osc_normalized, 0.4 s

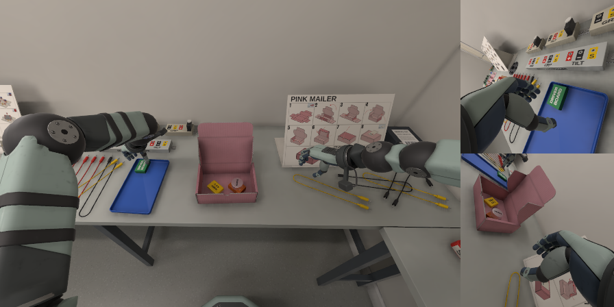R 506 -251 975, 14 10 -99, 78 61 17, 40, tips 13 13 105, 17 65 105, 3 66 105, -10 66 102. L 615 346 899, 0 0 -100, -50 -87 0, 56, tips 12 -5 105, 17 -74 105, 3 -73 105, -11 -74 102. Base. Head 0 47. Camera 135 -1 1447, 68 0 -73, 0 -100 0

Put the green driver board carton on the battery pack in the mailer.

[0.000, -0.002, 0.000, 0.000, 0.000, 0.000, 0.00, 0.000, 0.000, 0.000, 0.000, 0.000, 0.000, 0.000, 0.000, 0.000, 0.000, 0.000, 0.000, 0.132, 0.113, -0.042, 0.003, 0.005, 0.464, -0.38, 0.000, 0.000, 0.000, 0.000, 0.000, 0.000, 0.000, 0.000, 0.000, 0.000, 0.000, 0.000, 0.000, 0.000, 0.000, 0.000, 0.000]
